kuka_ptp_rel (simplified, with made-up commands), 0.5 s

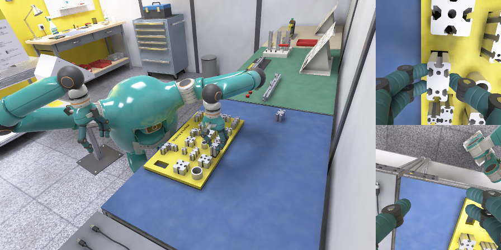R joints 157 89 -74 122 -48 108 112, 357 -218 211, 0 1 -100, -79 62 0, 67, tips 0 -43 146, 12 41 147, -12 41 147. L joints 123 84 -63 126 -71 97 -70, 426 206 65, 1 1 -100, -80 -60 -1, 20, tips 0 19 144, 12 -18 146, -12 -18 146. Torso joints 256. Base. Camera 1081 -128 655, -79 27 -55, 39 91 -11

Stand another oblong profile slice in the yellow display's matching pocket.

R: GRIP(68.0)
L: PTP_REL {A1 -1.59, A2 0.22, A3 -0.38, A4 1.27, A5 -1.91, A6 -1.60, A7 0.40}
L: GRIP(4.9)
